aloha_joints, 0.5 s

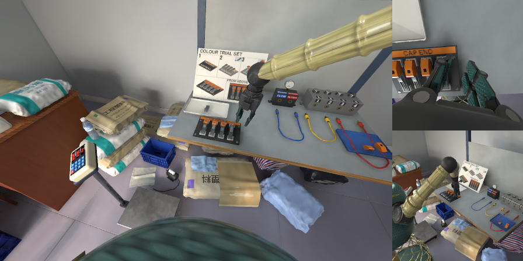R joints 137 20 35 108 -53 -49 -103, 720 -82 82, 9 2 -100, -39 -92 -5, 33. Torso joints 514. Head 13 45. Camera 129 19 545, 69 16 -70, 23 -97 0
[2.389, 0.350, 0.618, 1.885, -0.927, -0.853, -1.793, 0.30, 0.514, 0.232, 0.778]

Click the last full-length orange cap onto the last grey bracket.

[2.534, 0.445, 0.339, 1.962, -0.967, -0.693, -1.369, 0.30, 0.514, 0.231, 0.778]
